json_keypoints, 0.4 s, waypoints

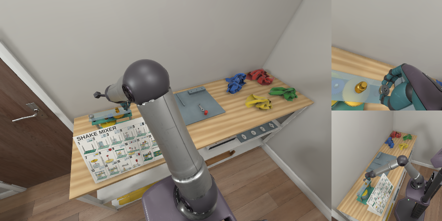R 618 137 229, 0 1 -100, 91 -41 -1, 19, tips 14 30 124, 24 64 125, 6 65 125, -11 43 56, -22 41 51. Base. Camera 14 126 832, 61 -25 -75, -37 -93 0
{"arm": {"points": [618.5, 136.3, 349.3, 600.1, 145.0, 229.4, 636.0, 128.8, 229.2], "thumb": [14.3, 30.0, 124.0], "index": [24.0, 63.9, 125.2], "middle": [6.0, 64.9, 124.9], "ring": [-10.5, 42.6, 55.9], "little": [-21.9, 41.4, 51.1]}, "base": [0.0, 0.0, 0.000]}

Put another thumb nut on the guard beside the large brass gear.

{"arm": {"points": [619.0, 138.2, 348.4, 617.5, 149.2, 228.3, 620.4, 124.6, 228.6], "thumb": [17.2, 42.8, 120.0], "index": [22.6, 57.1, 123.3], "middle": [6.0, 57.9, 121.8], "ring": [-10.8, 42.8, 55.6], "little": [-21.5, 41.4, 51.1]}, "base": [0.0, 0.1, 0.000]}
